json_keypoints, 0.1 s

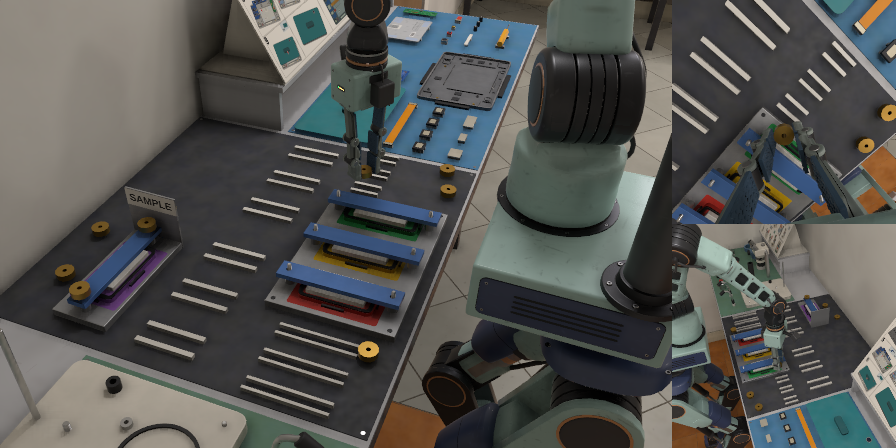R 346 -150 858, -1 0 -100, -53 -85 0, 27. Base. Camera 22 748 1477, 30 -73 -62, -92 -38 0
{"arm": {"points": [346.6, -150.8, 977.5, 358.3, -130.6, 857.5, 333.6, -170.3, 857.5]}, "base": [0.0, 0.0, 0.000]}

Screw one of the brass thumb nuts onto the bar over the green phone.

{"arm": {"points": [358.8, -119.7, 983.5, 360.9, -100.7, 863.6, 356.8, -137.5, 863.4]}, "base": [0.2, 0.0, 0.000]}
